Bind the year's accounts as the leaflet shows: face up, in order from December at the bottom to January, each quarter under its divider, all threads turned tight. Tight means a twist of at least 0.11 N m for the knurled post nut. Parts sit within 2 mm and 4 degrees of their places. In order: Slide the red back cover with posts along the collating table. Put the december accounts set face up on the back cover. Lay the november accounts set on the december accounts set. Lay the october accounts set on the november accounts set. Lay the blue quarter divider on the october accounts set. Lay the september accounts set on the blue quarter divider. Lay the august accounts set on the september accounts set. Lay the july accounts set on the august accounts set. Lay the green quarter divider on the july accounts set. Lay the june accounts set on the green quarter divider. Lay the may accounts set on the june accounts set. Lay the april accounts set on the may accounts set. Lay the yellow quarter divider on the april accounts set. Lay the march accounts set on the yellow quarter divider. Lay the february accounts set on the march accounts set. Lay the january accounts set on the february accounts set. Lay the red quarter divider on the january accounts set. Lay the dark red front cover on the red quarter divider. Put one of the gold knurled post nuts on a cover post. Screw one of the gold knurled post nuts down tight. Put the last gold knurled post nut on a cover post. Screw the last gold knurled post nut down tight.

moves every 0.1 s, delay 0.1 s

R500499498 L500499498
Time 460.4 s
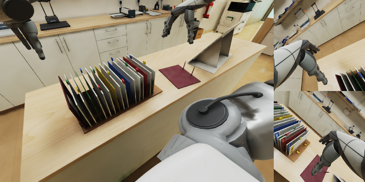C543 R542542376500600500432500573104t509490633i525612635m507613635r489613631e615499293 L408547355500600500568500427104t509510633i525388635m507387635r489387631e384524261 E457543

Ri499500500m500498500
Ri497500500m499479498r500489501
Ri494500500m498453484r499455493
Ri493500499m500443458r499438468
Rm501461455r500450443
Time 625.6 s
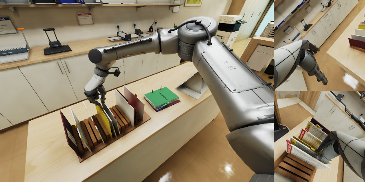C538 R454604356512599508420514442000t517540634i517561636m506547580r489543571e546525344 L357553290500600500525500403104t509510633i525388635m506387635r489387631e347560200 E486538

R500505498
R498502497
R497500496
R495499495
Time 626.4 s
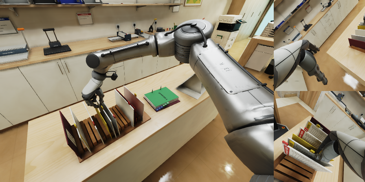C538 R450605353512599508420514442000t517539635i518556633m506547580r489543571e543525344 L356553290500600500525500403104t509510633i525388635m506387635r489387631e347561200 E486538

R498494496i498509503e496498499
R501490498i498510503e499497499
R507488502498500503500i499502501
R514489506494500508500i500498499
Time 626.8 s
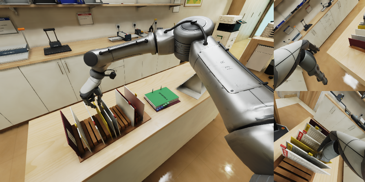C538 R450602353510599507420513442000t517539634i517565636m506547580r489543571e544524344 L357553290500600500525500403104t509510633i525388635m506387635r489387631e348561201 E486538

R516493506493500510500
R512497504495500507500
R505498501497500503500
hold
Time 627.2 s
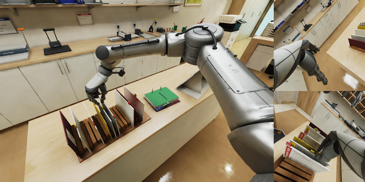C538 R454600355500600500419500441000t517540634i517562635m506547580r489543571e552528345 L357553290500600500525500403104t509510633i525388635m506387635r489387631e347561200 E486538

hold
hold
hold
hold
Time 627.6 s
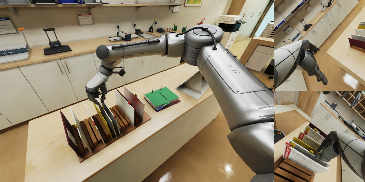C538 R454600355500600500419500441000t517540634i517562635m506547580r489543571e552529345 L357553290500600500525500403104t509510633i525388635m506387635r489387631e347561200 E486538

R502499499
R502499499
hold
R502499499
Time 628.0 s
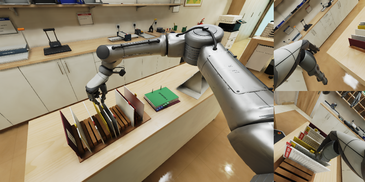C538 R454600355500600500419500441000t517540634i517562635m506547580r489543571e553529345 L357553290500600500525500403104t509510633i525388635m506387635r489387631e347561200 E486538

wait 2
R502502499
R502504499
R502507499
R502509500
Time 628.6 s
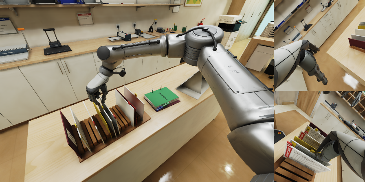C538 R454602355500600500419500441000t517540634i517562635m506547580r489543571e553530346 L357553290500600500525500403104t509510633i525388635m506387635r489387631e347561200 E486538

R502511500e496505501
R502512499
R503511500
R504510501
